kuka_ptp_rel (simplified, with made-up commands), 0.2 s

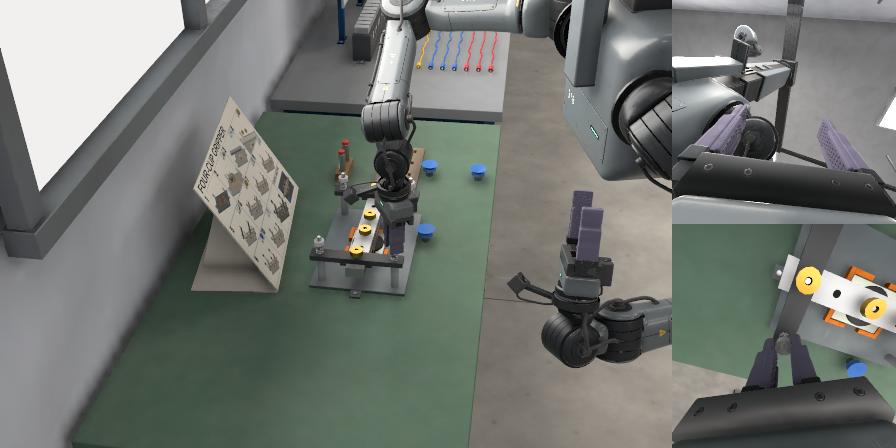R joints 85 31 -114 108 -66 -11 -30, 403 -148 119, 0 0 -100, 25 -97 0, 21. L joints -42 8 16 133 6 95 24, 176 293 479, -10 -30 95, 20 93 32, 94. Torso joints 566. Base. Camera 585 1337 1191, -4 -83 -56, -100 7 -4

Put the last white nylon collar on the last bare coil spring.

R: GRIP(35.9)
